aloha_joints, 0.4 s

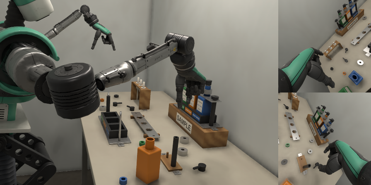R joints 70 83 -46 102 94 -69 -8, 510 -385 1034, 0 -1 -100, 91 42 0, 29, tips 15 17 124, 15 77 125, 6 44 74, -10 40 66, -21 39 59. L joints 72 65 -29 93 83 -91 -5, 531 369 1113, 0 1 -100, -91 42 0, 72, tips 15 12 123, 15 -105 124, 6 -44 75, -10 -40 66, -21 -39 60. Torso joints 231. Base. Camera -45 -1045 1293, 48 83 -27, 87 -49 6
[1.264, 1.136, -0.499, 1.622, 1.442, -1.591, -0.095, 0.75, 0.015, 0.012, 0.123, 0.015, -0.105, 0.124, 0.006, -0.044, 0.075, -0.010, -0.040, 0.066, -0.021, -0.039, 0.060, 1.220, 1.444, -0.809, 1.772, 1.646, -1.211, -0.137, 0.30, 0.015, 0.017, 0.124, 0.015, 0.077, 0.125, 0.006, 0.044, 0.074, -0.010, 0.040, 0.066, -0.021, 0.039, 0.059, 0.231, 0.000, 0.000, 0.000]

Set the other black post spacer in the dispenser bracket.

[1.264, 1.135, -0.499, 1.622, 1.441, -1.591, -0.094, 0.75, 0.015, 0.012, 0.123, 0.015, -0.106, 0.124, 0.006, -0.044, 0.075, -0.010, -0.040, 0.067, -0.020, -0.039, 0.060, 1.163, 1.453, -0.820, 1.716, 1.785, -1.186, -0.344, 0.22, 0.015, 0.022, 0.124, 0.015, 0.073, 0.125, 0.006, 0.044, 0.074, -0.010, 0.040, 0.066, -0.021, 0.038, 0.059, 0.231, 0.000, 0.000, 0.000]
